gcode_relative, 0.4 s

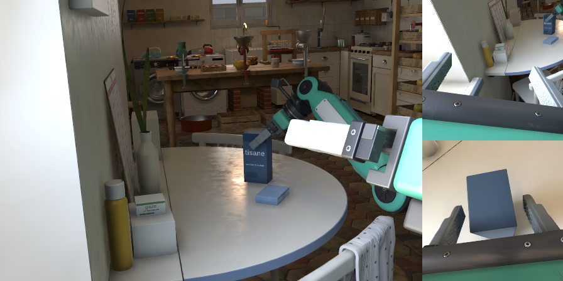R 366 -867 905, 62 -41 -67, -55 -83 0, 82. L 505 30 1113, 31 -95 -7, -88 -25 -41, 110. Camera 676 389 1222, -13 -96 -23, -99 15 -5

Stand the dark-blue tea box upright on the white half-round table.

T1 G91 G1 X-20.4 Y13.4 Z30.8
